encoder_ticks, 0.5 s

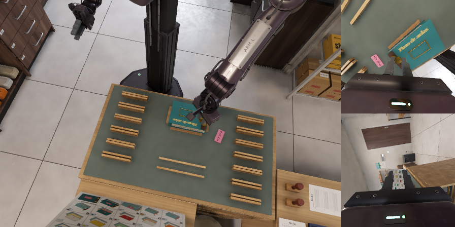R joints -62 34 -14 121 13 26 -76, 289 -160 158, 90 41 -14, -15 0 -99, 26. L joints 51 109 -96 114 -45 -5 75, 208 507 109, 0 0 -100, -29 -96 0, 19. Torso joints 906. Base. Camera 604 609 988, -34 -22 -91, -65 76 6
1346,2439,1890,3429,2199,2346,1181,26,2624,3293,954,3346,1538,1990,2905,19,906,0,0,2048

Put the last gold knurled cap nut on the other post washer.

1346,2439,1890,3431,2199,2345,1181,26,2644,3404,849,3427,1606,1972,3210,0,905,0,0,2048
